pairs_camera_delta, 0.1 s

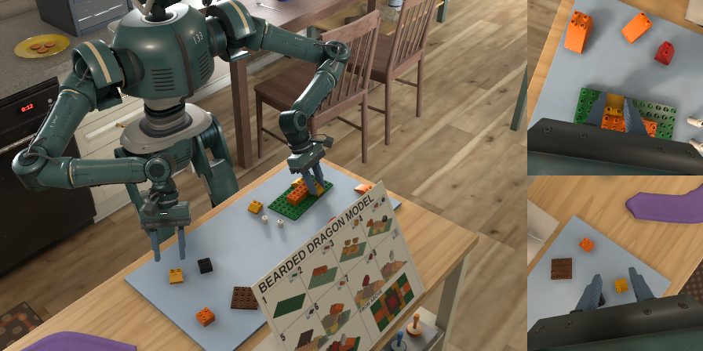R -219 186 1343, 7 98 19, -100 8 -3, 47. L 153 32 1644, 35 86 36, -62 50 -60, 30. Base. Camera 1088, -4 -79 -62

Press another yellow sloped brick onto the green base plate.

R: position x=+0 y=+0 z=+0 | L: position x=+0 y=+1 z=+0 grip=-30 | base forward=+0 left=+0 turn_left=+0.0
